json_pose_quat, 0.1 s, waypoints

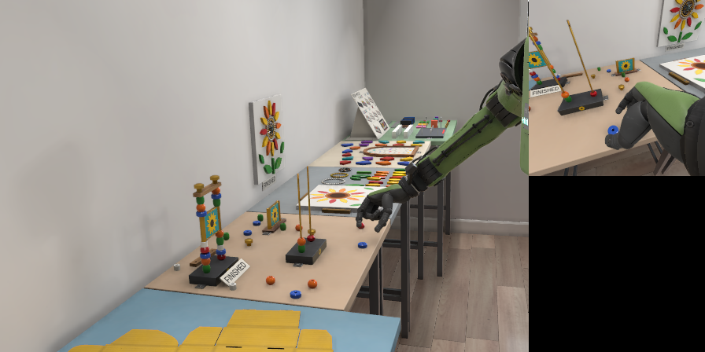R 357 -596 62, 42 48 -77, 75 -66 0, 30, tips 15 16 124, 15 78 125, 6 43 74, -10 40 66. Base. Camera 401 894 554, 15 -96 -22, -99 -14 -6
{"arm": {"position": [0.357, -0.596, 0.062], "rotation": [0.140, -0.856, -0.390, -0.309], "gripper": 0.030, "thumb": [0.015, 0.016, 0.124], "index": [0.015, 0.078, 0.125], "middle": [0.006, 0.043, 0.074], "ring": [-0.010, 0.040, 0.066]}, "base": [0.000, 0.000, 0.000]}

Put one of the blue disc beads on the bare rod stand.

{"arm": {"position": [0.349, -0.599, 0.050], "rotation": [0.130, -0.865, -0.381, -0.299], "middle": [0.007, 0.044, 0.073]}}
